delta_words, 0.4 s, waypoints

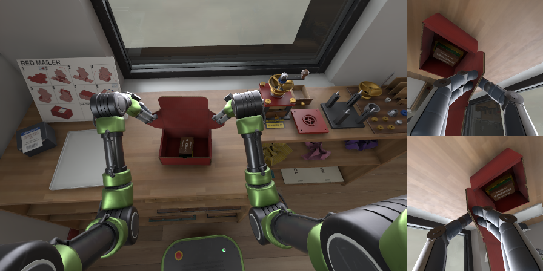R 60 631 491, -46 86 23, -54 -7 -84, 0, tips 0 -9 143, 12 3 144, -12 9 146. L -209 630 496, 45 86 24, -51 2 86, 0, tips 0 9 143, 12 -3 144, -12 -9 145. Base. Camera 819, 0 84 54, 100 0 0

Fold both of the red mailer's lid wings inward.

R left 19 down 1 near 19 tipnear 7 cw 22 tipleft 7t500522488i500485492m500480489 L right 19 down 1 near 26 tipnear 8 ccw 24 tipright 8t500480489i500516491m500517491 B500500500
